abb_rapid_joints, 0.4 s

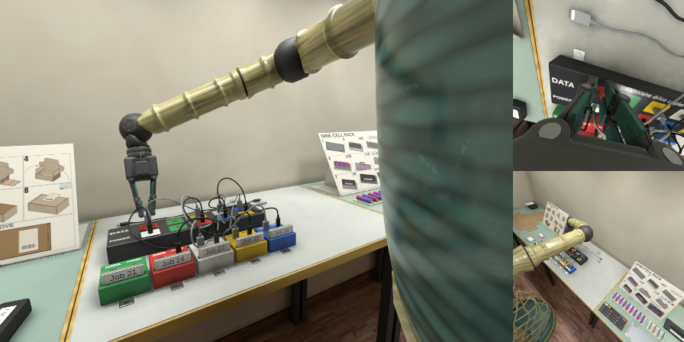R joints 87 28 70 76 109 74 63, 804 -99 864, -27 10 -96, -34 -94 -1, 15. Torso joints 758. Base. Camera 153 178 1096, 65 -74 -20, -75 -66 -2
MoveAbsJ [86.7,27.7,69.5,76.4,108.7,74.5,63.4], vmax, fine, tool0;
g_MoveTo 14.8;
Set_torso [757.7];
Set_base [0.0,0.0,0.0];

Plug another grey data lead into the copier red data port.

MoveAbsJ [86.6,28.0,69.4,76.7,108.5,74.1,63.4], vmax, fine, tool0;
g_MoveTo 0.0;
